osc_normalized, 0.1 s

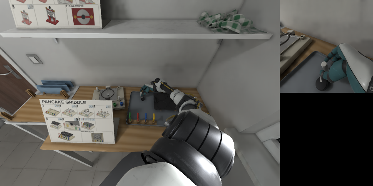R 455 -555 892, 37 61 -71, 86 -51 1, 16, tips 15 25 124, 15 69 126, 6 43 74, -10 40 66, -21 39 59. Base. Head -49 46. Camera 44 -67 1556, 46 -52 -72, -75 -66 0

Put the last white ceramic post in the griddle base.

[0.000, 0.000, 0.000, 0.000, 0.000, 0.000, 0.79, 0.001, 0.018, 0.000, 0.001, -0.015, 0.000, 0.000, 0.000, 0.000, 0.000, 0.000, 0.000, 0.000, 0.000, 0.000, 0.000, 0.000, 0.000, 0.000, 0.000]
